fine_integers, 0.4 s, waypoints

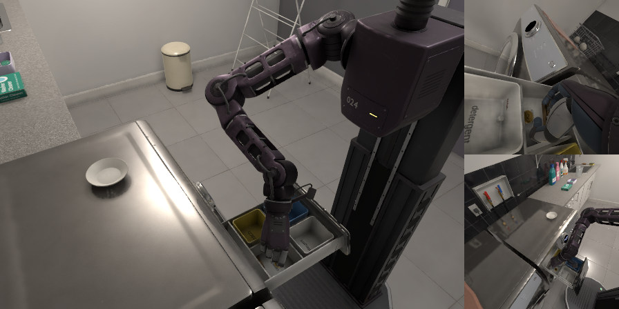R 383 69 35, 2 3 -100, 61 79 4, 16, tips 14 20 91, 14 59 91, 6 37 63, -9 34 56, -18 33 50. Camera 716 401 758, -39 -64 -66, -85 52 0
38290,6926,3533,10145,29606,528,1558,1350,1959,9097,1405,5881,9110,552,3671,6276,-852,3394,5605,-1816,3278,5047

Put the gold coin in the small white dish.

38121,7044,-699,10131,29596,556,1632,1354,1944,9101,1338,5886,9105,553,3673,6287,-858,3395,5614,-1818,3302,5009
